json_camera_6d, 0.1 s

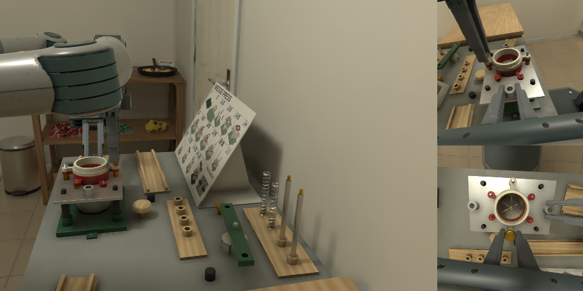R -263 24 967, -4 94 35, -15 -35 92, 24. L -347 30 1058, 18 82 -54, -97 5 -25, 24. Base. Camera 1326, 4 -94 -35
{"right": {"position": [-0.263, 0.024, 0.967], "rotation": [-0.988, 0.012, -0.151, -0.146, -0.354, 0.924], "gripper": 0.024}, "left": {"position": [-0.347, 0.030, 1.058], "rotation": [0.174, -0.571, -0.802, -0.968, 0.051, -0.246], "gripper": 0.024}, "base": [0.000, 0.000, 0.000]}

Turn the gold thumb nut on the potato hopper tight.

{"right": {"position": [-0.262, 0.026, 0.967], "rotation": [-0.999, -0.028, -0.026, -0.015, -0.346, 0.938], "gripper": 0.014}, "left": {"position": [-0.347, 0.030, 1.059], "rotation": [0.173, -0.570, -0.803, -0.968, 0.050, -0.244], "gripper": 0.015}, "base": [0.000, 0.000, 0.000]}
